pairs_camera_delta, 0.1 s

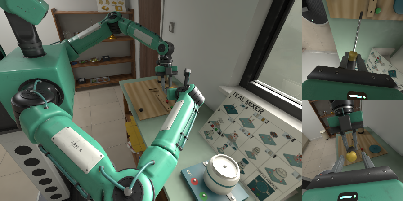R 105 -47 746, -20 -16 97, 98 -10 18, 57. L 85 -65 820, 5 97 23, 98 -10 18, 26. Base. Camera 647, 3 -82 -57

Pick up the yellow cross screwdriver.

R: position x=-5 y=-4 z=+25 rotation rx=+0.0 ry=+0.2 rz=+0.0 | L: position x=+0 y=+0 z=+0 rotation rx=+0.0 ry=+0.1 rz=+0.0 grip=-8 | base forward=+0 left=+0 turn_left=+0.0
